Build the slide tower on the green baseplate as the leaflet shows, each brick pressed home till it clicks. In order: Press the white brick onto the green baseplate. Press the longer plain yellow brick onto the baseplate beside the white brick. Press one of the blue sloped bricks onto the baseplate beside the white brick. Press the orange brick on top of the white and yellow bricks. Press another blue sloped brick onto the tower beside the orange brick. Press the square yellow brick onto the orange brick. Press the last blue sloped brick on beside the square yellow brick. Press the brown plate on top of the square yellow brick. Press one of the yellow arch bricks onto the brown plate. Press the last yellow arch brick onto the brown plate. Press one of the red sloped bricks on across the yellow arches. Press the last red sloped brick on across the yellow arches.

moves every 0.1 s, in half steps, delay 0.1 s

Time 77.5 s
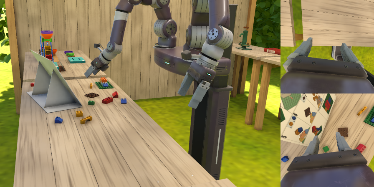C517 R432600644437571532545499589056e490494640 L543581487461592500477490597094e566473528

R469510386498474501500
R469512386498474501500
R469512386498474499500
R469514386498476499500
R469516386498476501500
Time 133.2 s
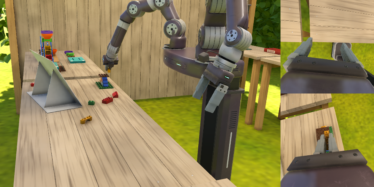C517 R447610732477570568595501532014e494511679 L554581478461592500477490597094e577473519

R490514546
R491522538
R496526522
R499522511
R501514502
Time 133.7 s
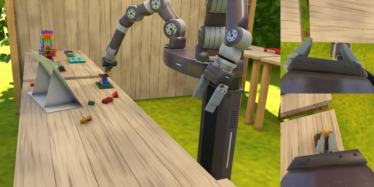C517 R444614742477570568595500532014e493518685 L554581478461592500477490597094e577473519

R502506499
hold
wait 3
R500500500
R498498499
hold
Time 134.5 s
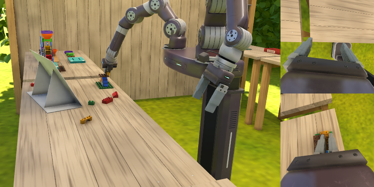C517 R444617742477570568595501532014e492520686 L554581478461592500477490597094e577473519

hold
R502500499
R502502499
R502504499
R502508499
R502514499
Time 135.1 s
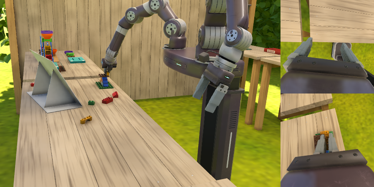C517 R444617742477570568595501532014e492520686 L554581478461592500477490597094e577473519

R502516499
R502518499
hold
R502518499496500499500
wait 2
R502508499
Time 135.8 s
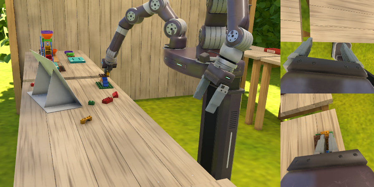C517 R444617742476569568595501532014e492521685 L555581478461592500477490597094e577473519

R502502499498500499500
R502500499
hold
hold
hold
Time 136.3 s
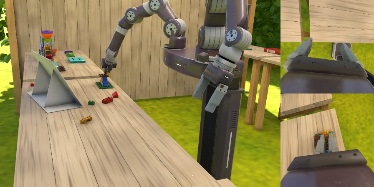C517 R444617742477570568595500532014e492520685 L554581478461592500477490597094e577473519

hold
R502502501
R504506501
R504512501498500501500
R504518501
R504524501
hold
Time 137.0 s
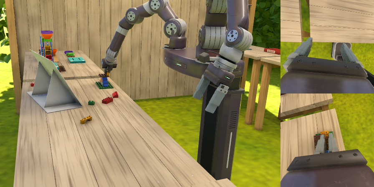C517 R444617742476569568595501532014e492521685 L555581477461592500477490597094e577473519

hold
hold
R502510499
R502498499
R502486499
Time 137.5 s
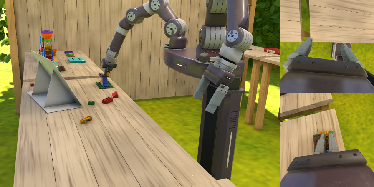C517 R444617742476569568595501532014e492521685 L555581478461592500477490597094e577473519

R500474500
R493472496
R483480490
R478490487
R477496490
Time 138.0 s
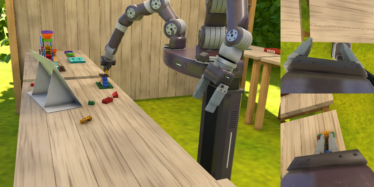C517 R442613740477570567595501532014e492516685 L554581478461592500477490597094e577473519

R486498493
hold
hold
hold
hold
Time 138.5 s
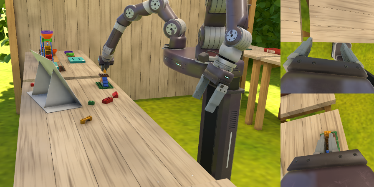C517 R439612739477570567595501532014e490517683 L554581478461592500477490597094e577473519

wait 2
R500508500
R499518498502500499500
R499522498
R499520498
R500512500
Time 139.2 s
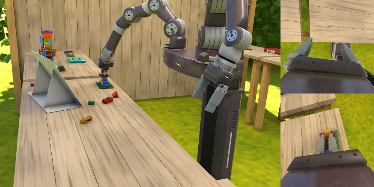C517 R438616739477569568595500532014e489520683 L554581478461592500477490597094e577473519

hold
hold
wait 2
R502506499
R502512499
R504516499
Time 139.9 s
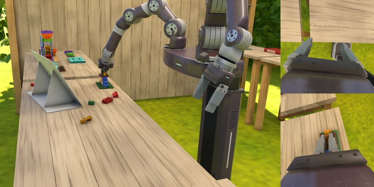C517 R438617739476569568595501532014e489521683 L554581478461592500477490597094e577473519

R504518501498500499500
R504522501
R504526501
hold
R504526501
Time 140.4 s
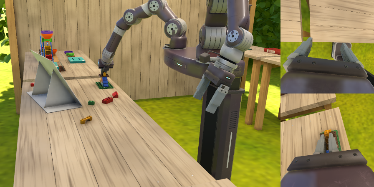C517 R438617739476568569595501532014e489522683 L555581477461592500477490597094e577473518

R504526501495500497500
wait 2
R504512501
R504498499497500497500
R506484498
R509470495
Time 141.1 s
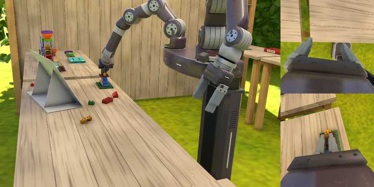C517 R439617739477569568595500532014e489521683 L554581478461592500477490597094e577473519

R517470487
R523480479
R529488476
R529490478
R525490479
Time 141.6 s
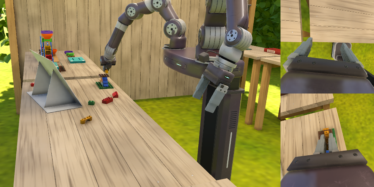C517 R444611734477570568595501532014e492514681 L554581478461592500477490597094e577473519

R522492482
R514494490
R507498496
hold
hold
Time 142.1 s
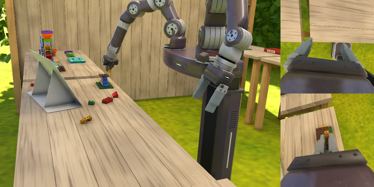C517 R447610731477570568595500532014e495511678 L554581478461592500477490597094e577473519

R501500502
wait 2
R496504518
R493508535
R488512547
R488516549
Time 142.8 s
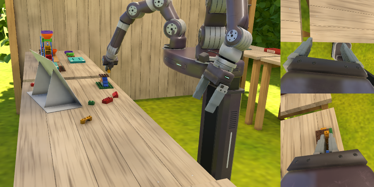C517 R446611736477570568595500532014e494513681 L554581478461592500477490597094e577473519

R491524536
R495528520501500502500
R500518508
R501506502
hold
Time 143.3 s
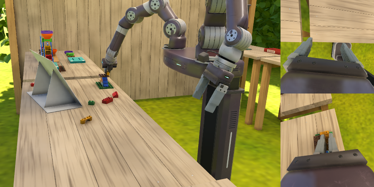C517 R444617742477570568595501532014e493520685 L554581478461592500477490597094e577473519

R502498499
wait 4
R501500498
hold
R501502498
hold
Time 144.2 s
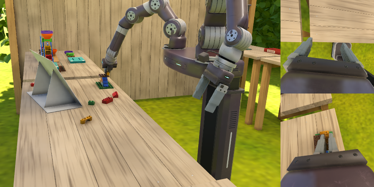C517 R444617742477570568595501532014e493520685 L554581478461592500477490597094e577473519

hold
hold
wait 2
R501504502
R502506501498500501500
R502510501
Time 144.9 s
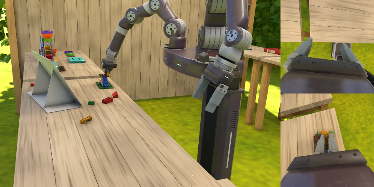C517 R444617742477569568595501532014e492520685 L554581478461592500477490597094e577473519

R502512501
R502510501
hold
hold
R502504501
R502502501499500498514
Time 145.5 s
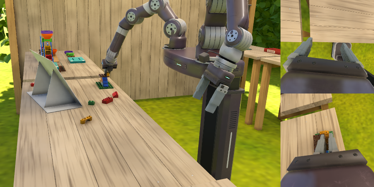C517 R444618742476569568595502532014e492521685 L555581478461592500477490597094e577473519

R502500501
hold
hold
hold
hold
R500476500
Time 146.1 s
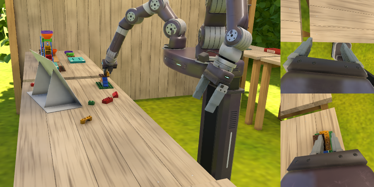C517 R444618742477570568595501532028e492521685 L554581478461592500477490597094e577473519

R498450494498498501500
R491436467496488499500
R485440436493476496511
R479458408490466494500
R476478395488460495500
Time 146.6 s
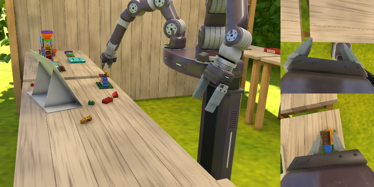C517 R442606733470572562590501543039e495510682 L554581478461592500477490597094e577473519

R478492394490458492500
R480498402490462492500
R485500413492466494500
R487500421492470494500
R490500426492472494500
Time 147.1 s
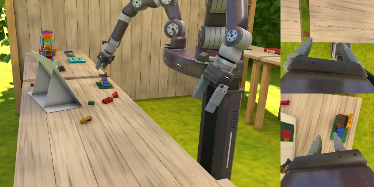C517 R437604707457578544572500570039e499502672 L554581478461592500477490597094e577473519

R491500428495472495500
R491500430495472495500
R493500429495472495500
R493500429497472495500
R495502429497472495500
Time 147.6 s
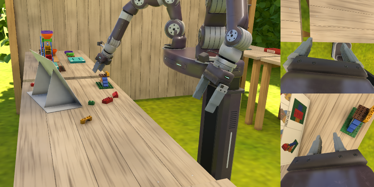C517 R435604688452582530553500585039e501499666 L554581478461592500477490597094e577473519

R495500429497474495500
R496500431497474495500
R496502431497472495500
R496502431497472495500
R498502432497472497500
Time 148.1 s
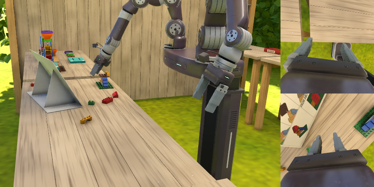C517 R434605670450585516530500595039e501498660 L554581478461592500477490597094e577473519

R498504432499472496500
R498504432499474496500
R498502432499474496500
R498502432498472499500
R501504434498472499500
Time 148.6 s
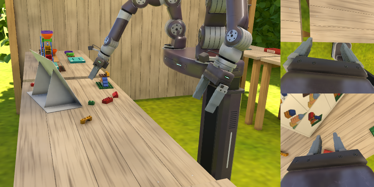C517 R433606651451587503506500600039e500498654 L554581478461592500477490597094e577473519

R501504434499472498500
R501504434499472498500
R499504434500472500500
R501504434498472501500
R501504435498474501500
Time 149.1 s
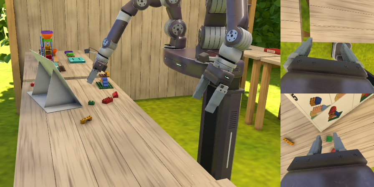C517 R433608633452588491481499598039e500501648 L554581478461592500477490597094e577473519

R501504435499474502500
R501506435497472503500
R503504435497472505500
R504504437497474505500
R506506436496474507500
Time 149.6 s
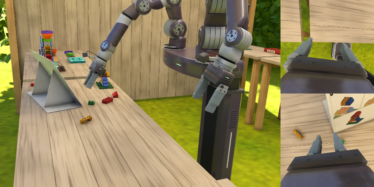C517 R434609616454586479458500591039e502506643 L554581478461592500477490597094e577473519

R506506438494474508500
R508506438494474508500
R510506437494474508500e512532491
R510506437492474508500e507528488 Le500502500
R511506439492474508500e503526489 Le499500498
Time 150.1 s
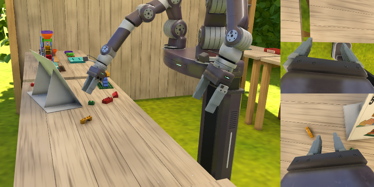C517 R436612599455582465438500578039e507515640 L554581478461592500477490597094e577473519

R513508441492474508500e501526487 Le499498496
R515510440490476509500e499526488
R515510440488476509500e499530488 Le500502500
R515516440488476507500e496536486 Le499500498
R515524442489478507500e491540484 Le499498496
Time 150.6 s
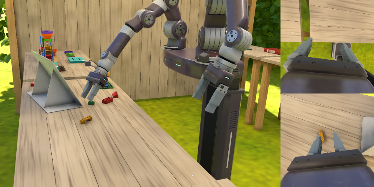C517 R439615582459576449422500562039e506522636 L554581478461592500477490597094e577473519

R508534452493482506500e487542481 Le499500496
R501534465495490503500e485540483 Le499500496
R500522484496496501500e489526490
R499506498
hold
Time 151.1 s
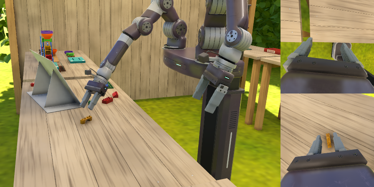C517 R441622572463572441415500553039e504531631 L554581478461592500477490597094e577473518

hold
hold
hold
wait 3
R501498504
hold
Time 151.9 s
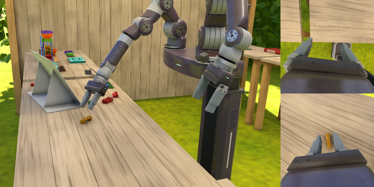C517 R440622572463572441415500553039e503531631 L554581478461592500477490597094e577473518

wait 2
R497516495500498500500
R494534487e479528485
R495548489500498500500
R497548495
R500540500
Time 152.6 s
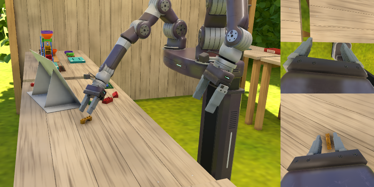C517 R439628570464572441415500552039e500536629 L554581478461592500477490597094e577473519

R503530503498500501500
R503516503
hold
R501500502
hold
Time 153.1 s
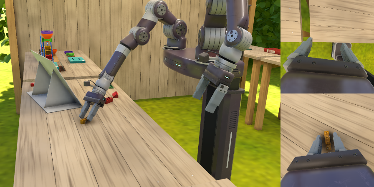C517 R439635570464571440415500552039e500543629 L554581478461592500477490597094e578473519

R501498502500500500461
hold
hold
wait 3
R501476502
R499450504
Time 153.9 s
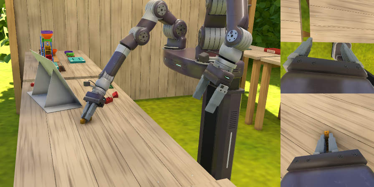C517 R439635570464572440415500552014e500543629 L554581478461592500477490597094e577473518

R493432520504506499500
R488432539507514496500
R480450555510522491500
R477476568513528488500
R475490575513530488500
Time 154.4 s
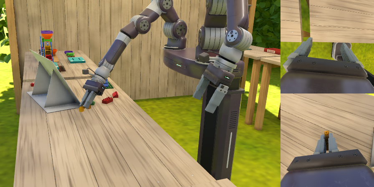C517 R437622575461574445418500558014e500527631 L554581478461592500477490597094e577473518

R479494576513530488500
R481492576511532489500
R485492576510532489500
R487492576508532492500
R489492575508532492500
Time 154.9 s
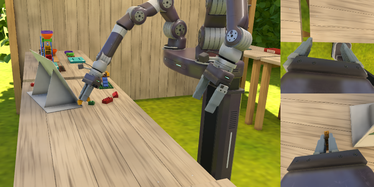C517 R431620596457584466439501579014e495517634 L554581478461592500477490597094e577473518

R493492574506532492500
R494492572504530493500
R496492569503530495500
R497490567501528498500
R499492565500528500500
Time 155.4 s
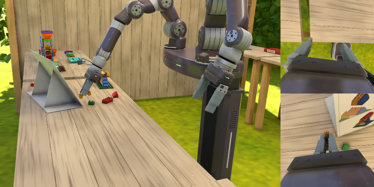C517 R429618614456588482463500593014e492511638 L554581478461592500477490597094e578473518

R501492564501528502500
R501492564501526502500
R499490565500526500500
R499490565500526500500
R499492565501526502500
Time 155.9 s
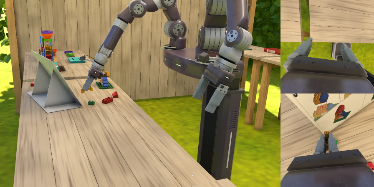C517 R428616630452588493486500599014e496510645 L554581478461592500477490597094e577473518

R499492565501528504500
R501490564501528502500
R501490564501526502500
R501492566501526504500
R499492566501526504500
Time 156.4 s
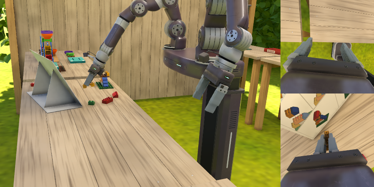C517 R428614647451587505510501599014e498509650 L554581478461592500477490597094e577473518

R501492566501526504500
R501490566503526503500
R502490568503526503500
R502492568503526505500
R502490568502526506500
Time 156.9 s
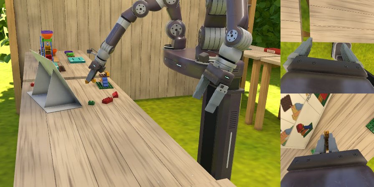C517 R428612664451585517533500594014e501510656 L554581478461592500477490597094e577473518

R504490567503526505500e498500517
R504490567503526505500e492498517
R504492567503526505500e494502518
R504492569503528505500
R506490577505530505500
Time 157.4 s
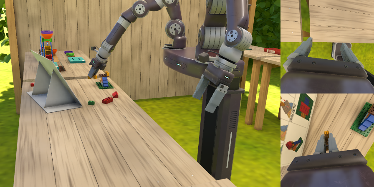C517 R428610680452583529553500585014e501510661 L554581478461592500477490597094e577473518

R508488585505532505500
R511486596506536507500
R514486606508540508500
R518486611510542508500
R520486613512542505500
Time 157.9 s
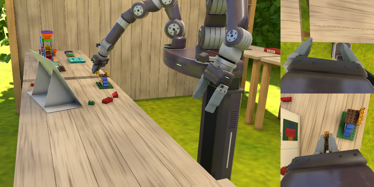C517 R430607705460578548577501563014e500513667 L554581478461592500477490597094e577473518

R521490610512542505500
R521498602510538506500
R514514575507526504500
R506526546504514501500
R501520520
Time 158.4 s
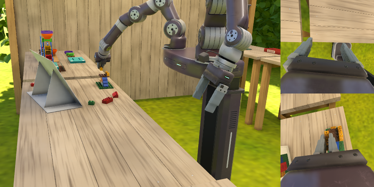C517 R434607731476572565594501534014e496519676 L554581478461592500477490597094e577473518

hold
hold
hold
hold
hold
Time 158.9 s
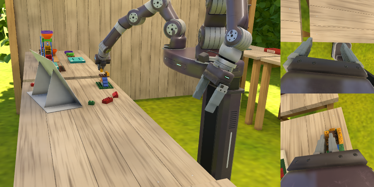C517 R434610734477572566595500532014e495522677 L554581478461592500477490597094e577473518

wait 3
R502498499
hold
R502500499
hold
hold
R497508513
R494518524501502502500
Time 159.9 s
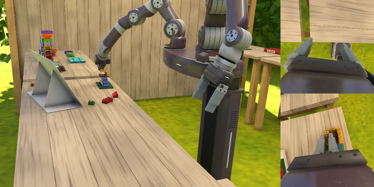C517 R434610733477572566595500532014e495522677 L554581478461592500477490597094e577473518

R492528525
R494530516
R498524509
R501516502
R502506499
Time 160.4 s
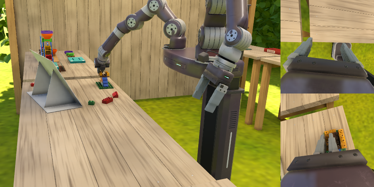C517 R433617738478572566595501531014e493529680 L554581478461592500477490597094e577473518

hold
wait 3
R502504501
R502508501
R502512501498500501500
R504514501
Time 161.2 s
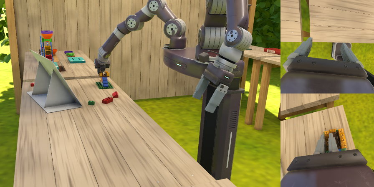C517 R433618738477571566595501532014e493530680 L554581478461592500477490597094e577473518

hold
hold
hold
R504514501497500497500
R504516501
R504516501497500497500
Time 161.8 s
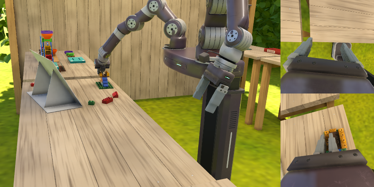C517 R432618738477572566595501532014e492530681 L555581478461592500477490597094e577473518

hold
hold
R502508501
R502502501498500499514
R502500501
